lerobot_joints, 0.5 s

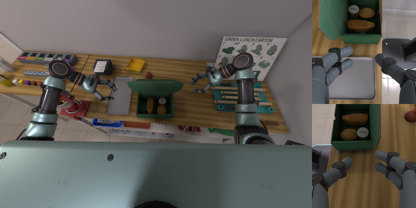R joints 20 25 96 70 -107 17, 498 -212 203, -1 67 -74, 100 3 1, 36, tips 0 -27 146, 12 26 146, -12 26 146. L joints 8 39 106 84 -98 20, 441 248 205, 0 -67 -74, -100 3 -2, 36, tips 0 27 145, 12 -26 146, -12 -26 146. Torso joints 782. Base. Head 1 63. Camera 118 3 723, 45 1 -89, 2 -100 0
{"right_j1.pos": 20.1, "right_j2.pos": 24.6, "right_j3.pos": 95.5, "right_j4.pos": 70.3, "right_j5.pos": -107.0, "right_j6.pos": 17.5, "right_grip.pos": 29, "right_thumb_x.pos": 0.0, "right_thumb_y.pos": -27.2, "right_thumb_z.pos": 145.6, "right_index_x.pos": 11.5, "right_index_y.pos": 25.9, "right_index_z.pos": 146.4, "right_middle_x.pos": -11.5, "right_middle_y.pos": 25.9, "right_middle_z.pos": 146.1, "left_j1.pos": 8.5, "left_j2.pos": 39.3, "left_j3.pos": 105.8, "left_j4.pos": 83.9, "left_j5.pos": -98.3, "left_j6.pos": 19.6, "left_grip.pos": 29, "left_thumb_x.pos": 0.0, "left_thumb_y.pos": 27.2, "left_thumb_z.pos": 145.4, "left_index_x.pos": 11.5, "left_index_y.pos": -26.2, "left_index_z.pos": 146.4, "left_middle_x.pos": -11.5, "left_middle_y.pos": -26.2, "left_middle_z.pos": 146.4, "t1.pos": 782.3, "forward.pos": 0.0, "left.pos": 0.0, "turn_left.pos": 0.0, "pan.pos": 0.9, "tilt.pos": 63.0}

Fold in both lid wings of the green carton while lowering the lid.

{"right_j1.pos": 24.8, "right_j2.pos": 10.5, "right_j3.pos": 89.4, "right_j4.pos": 55.0, "right_j5.pos": -107.9, "right_j6.pos": 13.7, "right_grip.pos": 28, "right_thumb_x.pos": 0.0, "right_thumb_y.pos": -27.2, "right_thumb_z.pos": 145.8, "right_index_x.pos": 11.5, "right_index_y.pos": 26.0, "right_index_z.pos": 146.7, "right_middle_x.pos": -11.5, "right_middle_y.pos": 25.3, "right_middle_z.pos": 146.1, "left_j1.pos": 25.6, "left_j2.pos": 19.6, "left_j3.pos": 88.3, "left_j4.pos": 63.9, "left_j5.pos": -108.1, "left_j6.pos": 12.4, "left_grip.pos": 29, "left_thumb_x.pos": 0.0, "left_thumb_y.pos": 27.4, "left_thumb_z.pos": 145.5, "left_index_x.pos": 11.5, "left_index_y.pos": -26.4, "left_index_z.pos": 146.7, "left_middle_x.pos": -11.5, "left_middle_y.pos": -26.5, "left_middle_z.pos": 146.7, "t1.pos": 782.3, "forward.pos": 0.0, "left.pos": 0.1, "turn_left.pos": 0.0, "pan.pos": 1.1, "tilt.pos": 62.9}
